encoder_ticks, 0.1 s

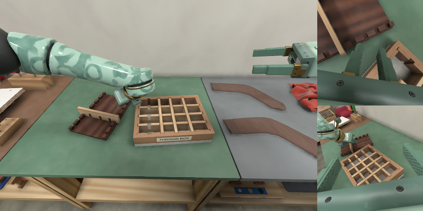R joints 71 50 -36 91 -79 74 -65, 581 -184 855, 28 93 -24, 96 -29 -1, 110. L joints 117 29 -118 106 -150 108 91, 564 225 656, 44 47 -77, 73 -68 0, 26. Torso joints 277. Base. Head 11 43. Camera 173 16 1017, 72 14 -68, 19 -98 0
2858,2613,1637,3080,1152,2890,1304,110,3376,2381,701,3256,344,3274,3088,26,277,0,0,2048,2175,2534

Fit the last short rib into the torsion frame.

2858,2612,1637,3079,1151,2890,1304,110,3388,2442,669,3224,357,3348,3128,26,277,0,0,2048,2174,2534
